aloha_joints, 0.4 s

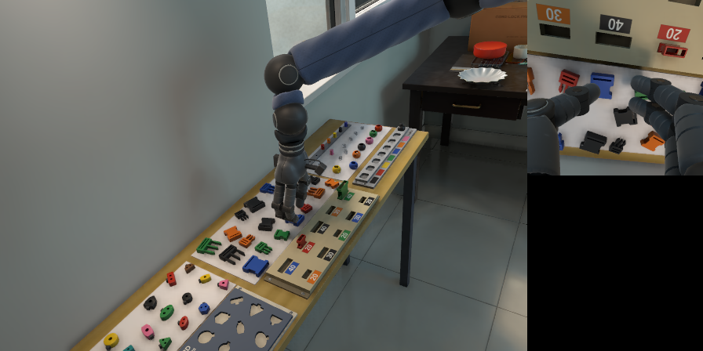R joints 67 45 -87 93 -73 -20 43, 768 -292 67, 8 1 -100, -4 100 0, 37, tips 0 -30 177, 15 28 178, -15 29 179. Torso joints 867. Base. Camera 304 387 691, 53 -66 -53, -83 -54 -16
[1.174, 0.783, -1.525, 1.626, -1.280, -0.352, 0.744, 0.24, 0.000, -0.030, 0.177, 0.015, 0.028, 0.178, -0.015, 0.029, 0.179, 0.867, 0.000, 0.000, 0.000]

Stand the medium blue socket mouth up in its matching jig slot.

[1.190, 0.737, -1.561, 1.470, -1.285, -0.251, 0.724, 0.24, 0.000, -0.031, 0.177, 0.015, 0.029, 0.178, -0.015, 0.030, 0.178, 0.867, 0.000, 0.000, 0.000]
